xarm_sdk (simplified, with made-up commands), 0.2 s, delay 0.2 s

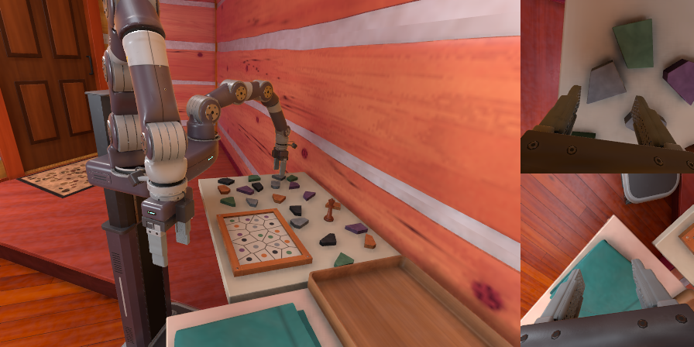R 307 -381 251, -1 0 -100, 1 100 0, 65. L 273 629 55, -1 0 -100, 63 -78 0, 69. Base. Camera 608 -771 614, -28 88 -38, 94 32 5
right.set_servo_cartesian([306.7, -381.0, 251.3, 180.0, -0.5, 179.5])
right.set_gripper_position(588)
left.set_servo_cartesian([272.7, 628.9, 54.8, -179.8, 0.2, 39.1])
left.set_gripper_position(624)
base.move(0.0, 0.0, 0.0)

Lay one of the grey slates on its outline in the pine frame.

right.set_servo_cartesian([306.9, -380.9, 251.2, 179.9, -0.4, 179.5])
left.set_servo_cartesian([272.9, 628.6, 42.2, -179.8, 0.2, 39.1])
base.move(-0.2, -0.2, 0.0)
